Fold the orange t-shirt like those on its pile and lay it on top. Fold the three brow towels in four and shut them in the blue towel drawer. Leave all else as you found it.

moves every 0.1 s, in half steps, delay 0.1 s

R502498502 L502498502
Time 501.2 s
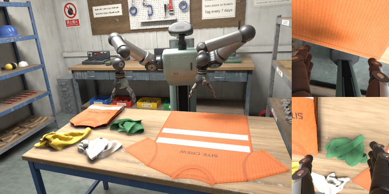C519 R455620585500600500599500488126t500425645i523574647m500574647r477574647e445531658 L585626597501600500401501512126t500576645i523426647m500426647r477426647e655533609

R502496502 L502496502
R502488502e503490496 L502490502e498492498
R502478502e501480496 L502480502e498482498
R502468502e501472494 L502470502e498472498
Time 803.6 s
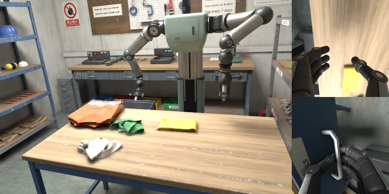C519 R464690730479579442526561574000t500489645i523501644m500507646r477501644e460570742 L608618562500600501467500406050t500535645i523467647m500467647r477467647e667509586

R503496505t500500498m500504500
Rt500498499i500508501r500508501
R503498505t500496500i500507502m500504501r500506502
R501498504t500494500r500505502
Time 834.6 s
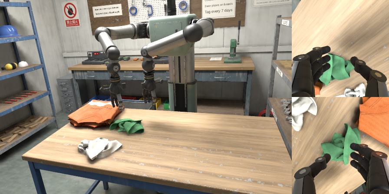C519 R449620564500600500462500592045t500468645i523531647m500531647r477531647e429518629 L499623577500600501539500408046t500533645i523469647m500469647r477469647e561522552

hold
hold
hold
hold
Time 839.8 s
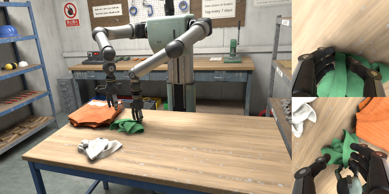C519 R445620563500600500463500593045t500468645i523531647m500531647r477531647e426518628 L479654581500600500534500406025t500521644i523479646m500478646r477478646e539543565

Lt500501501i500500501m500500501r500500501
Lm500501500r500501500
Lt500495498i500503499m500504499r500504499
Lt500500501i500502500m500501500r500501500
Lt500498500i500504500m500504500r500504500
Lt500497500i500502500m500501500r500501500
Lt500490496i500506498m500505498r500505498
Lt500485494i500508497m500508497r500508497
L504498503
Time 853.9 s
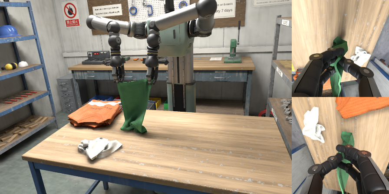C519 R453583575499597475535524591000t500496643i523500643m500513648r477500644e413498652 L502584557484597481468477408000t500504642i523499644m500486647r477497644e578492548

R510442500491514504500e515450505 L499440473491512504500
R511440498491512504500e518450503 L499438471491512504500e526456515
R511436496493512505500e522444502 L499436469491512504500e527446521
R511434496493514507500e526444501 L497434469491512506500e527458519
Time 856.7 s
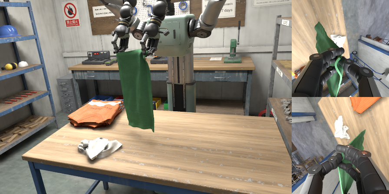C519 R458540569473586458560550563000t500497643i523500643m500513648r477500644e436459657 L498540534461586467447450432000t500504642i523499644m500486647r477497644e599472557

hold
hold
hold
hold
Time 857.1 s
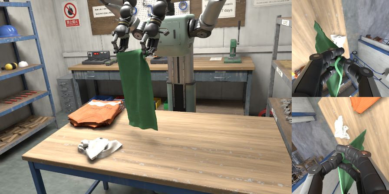C519 R458540569473586458560550563000t500497643i523500643m500513648r477500644e436459657 L498540534461586467447450432000t500504642i523499644m500486647r477497644e599472557

hold
hold
hold
hold
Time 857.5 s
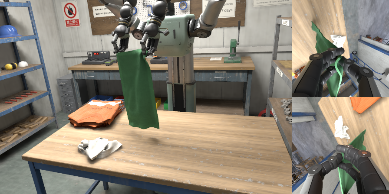C519 R458540569473586458560550563000t500497643i523500643m500513648r477500644e436459657 L498540534461586467447450432000t500504642i523499644m500486647r477497644e599472557

hold
hold
hold
hold
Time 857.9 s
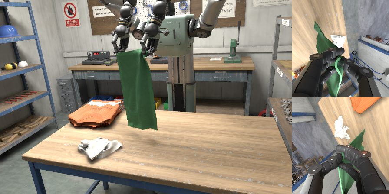C519 R458540569473586458560550563000t500497643i523500643m500513648r477500644e436459657 L498540534461586467447450432000t500504642i523499644m500486647r477497644e599472557

hold
hold
hold
hold
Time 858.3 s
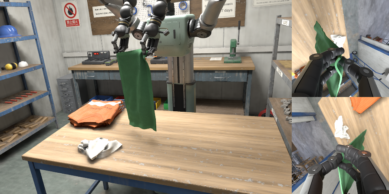C519 R458540569473586458560550563000t500497643i523500643m500513648r477500644e436459657 L498540534461586467447450432000t500504642i523499644m500486647r477497644e599472557

hold
hold
hold
hold
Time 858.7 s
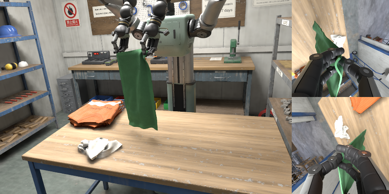C519 R458540569473586458560550563000t500497643i523500643m500513648r477500644e436459657 L498540534461586467447450432000t500504642i523499644m500486647r477497644e599472557

hold
hold
hold
hold
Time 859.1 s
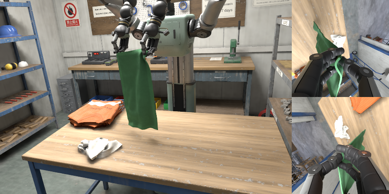C519 R458540569473586458560550563000t500497643i523500643m500513648r477500644e436459657 L498540534461586467447450432000t500504642i523499644m500486647r477497644e599472557

hold
hold
hold
hold
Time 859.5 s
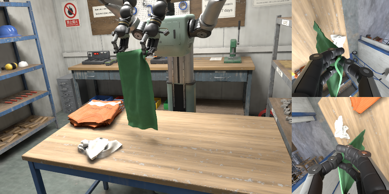C519 R458540569473586458560550563000t500497643i523500643m500513648r477500644e436459657 L498540534461586467447450432000t500504642i523499644m500486647r477497644e599472557

hold
hold
hold
hold
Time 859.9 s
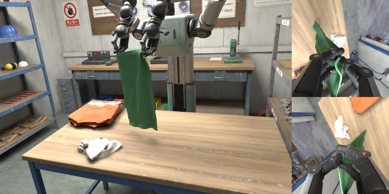C519 R458540569473586458560550563000t500497643i523500643m500513648r477500644e436459657 L498540534461586467447450432000t500504642i523499644m500486647r477497644e599472557

hold
hold
R501512504502500498500 L501512504503500496500
R503526505505500495500 L503526507507502495500
R503538505507500493500 L503538505507502495500
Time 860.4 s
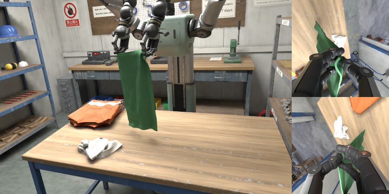C519 R458542569473587459560548563000t500497643i523500643m500513648r477500644e436460657 L498542534463587468446452431000t500504642i523499644m500486647r477497644e599472557

R505544507507500493500 L505544505507500493500
R508544512507498493500 L510544510507500493500
R513542517507498493500 L513542517507500493500
R520542524507500493500 L520542524507502493500
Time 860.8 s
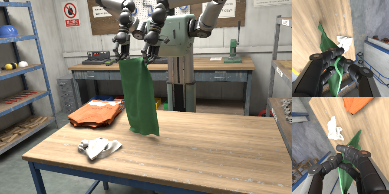C519 R459552571478591464562541566000t500497643i523500643m500513648r477500644e433464654 L499552536466590474443458429000t500504642i523499644m500486647r477497644e597476554

R525544529507500493500 L525544529507502493500
R528544534507498493500e494514487 L529544532507500493500
R532546536509498494500e494514487 L532546536509500494500
R534546539508500491500e497516485 L534546539509502494500
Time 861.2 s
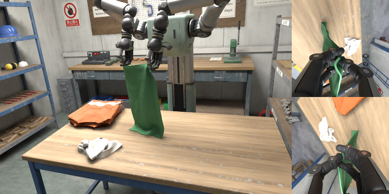C519 R465562577483594469564534569000t500497643i523500643m500513648r477500644e431467651 L505562542471594479441466427000t500504642i523499644m500486647r477497644e597479552

R535546541508500491500 L535546541508502491500
R535544543507498493500 L537544543508500491500e505510495
R535544543507498493500 L535542543507500493500
R535544541509500494500 L535542541507502493500
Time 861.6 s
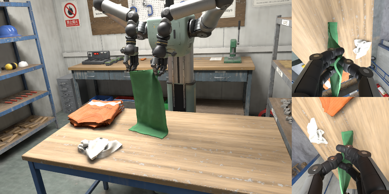C519 R473572585489596474565527571000t500497643i523500643m500513648r477500644e430470648 L513572551476596485439474426000t500504642i523499644m500486648r477497644e599483551

R534540539509500494500 L534542537509502494500
R532540536507498493500 L532540534509500494500
R532540536507498493500 L532540536507500493500
R532540538507500493500 L532540538505502495500
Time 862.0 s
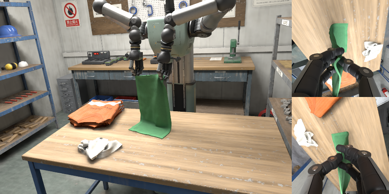C519 R480581594493598480566519573000t500497643i523500643m500513648r477500644e430475643 L520582558481598492437481425000t500504642i523499644m500486648r477497644e601487549

R533540541505500495500e505518474 L533540541505502495500
R533540541505500495500i500499500e509520471 L535540541505500495500m500513495
R535540541505498495500e507524471 L535540541507500495500
R535540541507498495500 L533540541507500495500
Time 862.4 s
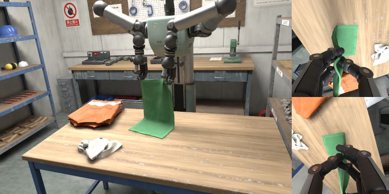C519 R487590602497599485566513574000t500497643i523500643m500513648r477500644e431479638 L527591567485599496436487424000t500504642i523499644m500486648r477497644e602491547

R534538539507500495500 L532538538505502495500
R530536536505500493500 L532536536505502493500e493516495
R528534536505500493500 L530534534507500493500e495514495
R525530531505500495500 L525528531507500495500
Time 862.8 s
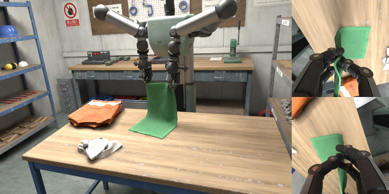C519 R494599610502599489566507575000t500497643i523499643m500513648r477500644e433485631 L534599575489599500435493425000t500503642i523499644m500486648r477497644e601496546

R523524529505498495500 L521524528505500495500
R518520522507498495500 L518520522505502495500
R513514517507500495500 L513514517505502495500
R508506510 L506508509
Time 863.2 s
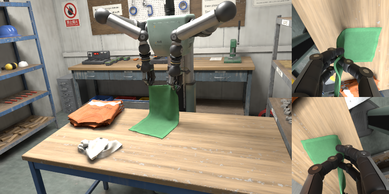C519 R498604615505600494566501575000t500497643i523499643m500513648r477500644e434491627 L538604580493600505434499425000t500503642i523499644m500486648r477497644e600499545

hold
R499500504 L501498504
hold
hold
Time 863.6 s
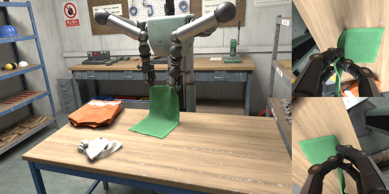C519 R499605616506600495566500575000t500497643i523499643m500514648r477500644e434492626 L539605581493600506434500425000t500503642i523499644m500486648r477497644e600500545

hold
hold
R502498502
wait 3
R492504488500496498500 L496504491502498500500
R483510472500494498500 L492510478502494498500
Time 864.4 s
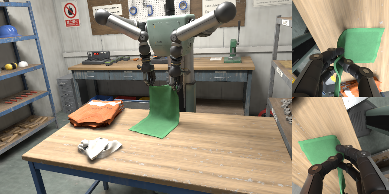C519 R499605616506600495566500575000t500497643i523499643m500514648r477500644e434492626 L539605581493600506434500425000t500503642i523499644m500486648r477497644e600500545

R475516459502494498500e484512511 L489516470502494498500
R470518450502494498500e488512508 L486518463502494498500
R468520443502494498500e489516506 L485520459502494498500
R464522441502494498500e491516503 L484522456500494498500
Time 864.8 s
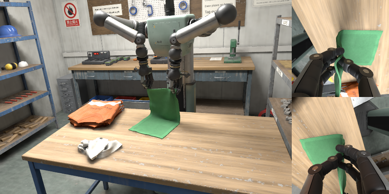C519 R494608607508600497562498578000t500497643i523499643m500514648r477500644e431494629 L537608574494600507437502422000t500503642i523499644m500486648r477497644e601503544

R466524443500494498500e494520499 L484524456500494498500
R466526443500494498500 L482524456502494498500
R467526447500494500500 L483526460502494498500
R470528454502494498500 L484528463
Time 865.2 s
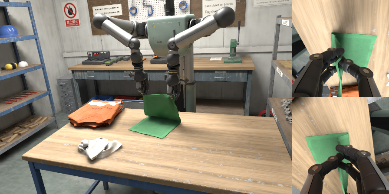C519 R487614594509600499559496581000t500497643i523499643m500514648r477500644e429499628 L533614564495600509441504419000t500503642i523499644m500486648r477497644e598506543

R473532459505496497500 L484532465502498498500
R472534462505500497500 L484534467505498497500
R472540464505500497500r500499499 L479540468507500497500
R474548465505500497500 L479546470507500495500e456526498
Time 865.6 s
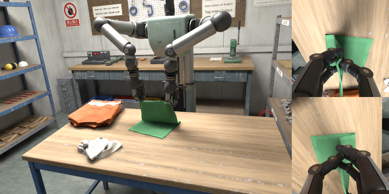C519 R481621584512599502556492582000t500497643i523499643m500514648r477500644e430504626 L529621556497599511443508418000t500503642i523499644m500486648r477497644e594511543

R474552465507500497500e512552480 L479550468505500495500e449528499
R474554467507500497500e509560481 L477552467505502497500
R475554469505500495500e518554481 L477554471505502497500
R475554469505500495500e520556479 L479554472505500495500
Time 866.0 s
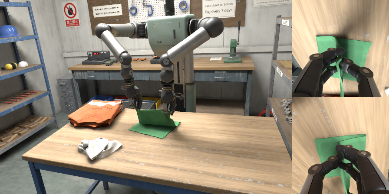C519 R475632576515599507555486582000t500497643i523499643m500514648r477500643e432515622 L524632549501599516443514419000t500503642i523499644m500486648r477497644e584517543

R477552471507500497500e526562480 L480552474507500495500
R480550476507500497500 L480550476507500497500
R484544479505500497500 L484544479505500497500e454548516
R483538481505500497500e534548480 L487538481505500495500e454552518
